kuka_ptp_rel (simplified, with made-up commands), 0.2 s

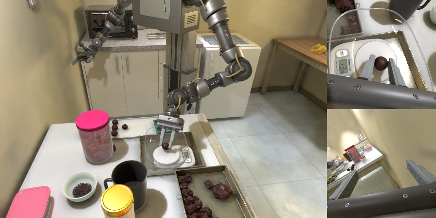R joints -33 52 -3 68 -1 65 -128, 318 -545 155, 82 57 -7, 54 -81 -23, 110. L joints 3 42 -42 100 18 -58 -120, 491 403 79, 63 27 -73, 40 -92 0, 30. Torso joints 890. Base. Camera 1024 855 711, -63 -55 -54, -66 75 1

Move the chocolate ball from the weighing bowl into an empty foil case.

L: PTP_REL {A1 -1.57, A2 3.39, A3 -1.34, A4 9.15, A5 1.00, A6 -3.17, A7 -2.49}
L: GRIP(29.3)
